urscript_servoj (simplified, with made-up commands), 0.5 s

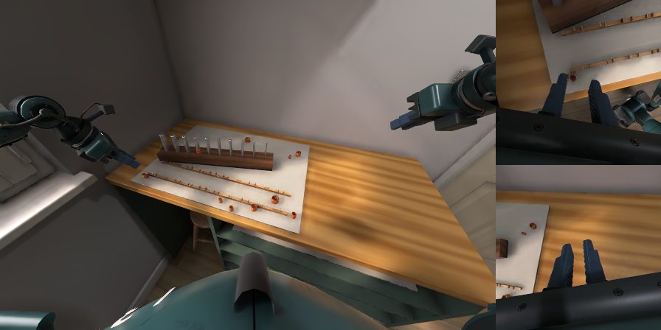R joints 126 79 -102 120 -99 76 42, 472 -349 232, 64 0 -76, 0 -100 0, 15. L joints 97 78 -95 101 -79 67 -21, 485 365 91, 33 -30 -90, -67 -74 0, 30. Torso joints 267. Base. Head 1 42. Camera 113 2 420, 74 2 -67, 3 -100 0
right: servoj([2.1972, 1.3817, -1.7889, 2.0961, -1.7314, 1.3270, 0.7308])
right: rq_move(220)
left: servoj([1.6949, 1.3580, -1.6600, 1.7679, -1.3812, 1.1665, -0.3594])
left: rq_move(186)
set_torso([0.267])
set_base([0.000, 0.000, 0.0000])
set_head([0.0257, 0.7332])

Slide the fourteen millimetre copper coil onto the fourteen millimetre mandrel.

left: servoj([1.6547, 1.3536, -1.6684, 1.7103, -1.3536, 1.1793, -0.5129])
